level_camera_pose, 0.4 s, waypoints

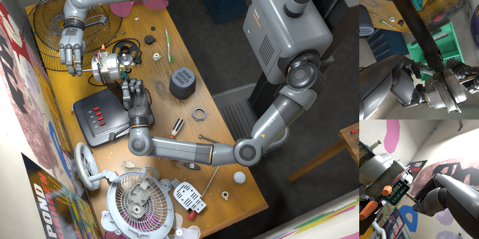R -284 990 565, 3 61 -79, -3 -79 -61, 4, tips 17 36 124, 24 56 126, 6 57 125, -13 41 67. L -136 1022 558, -26 -76 60, -15 -58 -80, 4, tips 17 -31 108, 25 -61 109, 6 -44 75, -13 -40 67. Base. Camera 1384, 3 93 38, 100 -4 0
R429747391503561421497421439004t500500500i500500500m500500500r500500500 L466756389474424560485442420004t500500500i500500500m500500500r500500500 B500500500

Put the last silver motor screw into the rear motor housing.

R429747391503561421497421439000t505537480i498480490m500484490r500500497 Li500499501
